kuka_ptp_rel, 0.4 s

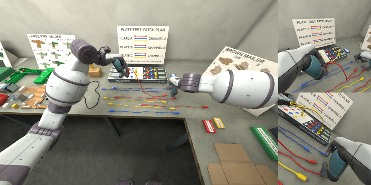R joints 110 60 -101 125 33 -67 80, 669 -212 827, 6 -4 -100, 100 1 6, 9, tips 24 37 133, 26 80 135, 9 55 92. L joints 61 32 -19 122 54 -88 47, 679 100 976, -10 -50 -86, -99 13 4, 0, tips 22 -46 153, 25 -71 155, 9 -56 78. Torso joints 407. Base. Camera 223 3 1352, 63 3 -78, 4 -100 0

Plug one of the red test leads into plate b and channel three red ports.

R: PTP_REL {A1 0.00, A2 -0.06, A3 -0.01, A4 -0.06, A5 0.02, A6 0.00, A7 -0.01}
R: GRIP(21.5)
R: SET_thumb({thumb_x -0.1, thumb_y -11.2, thumb_z 10.5})
R: SET_index({index_x -3.0, index_y 13.7, index_z 12.7})
L: PTP_REL {A1 -0.01, A2 0.00, A3 0.01, A4 -0.07, A5 0.02, A6 0.03, A7 -0.05}
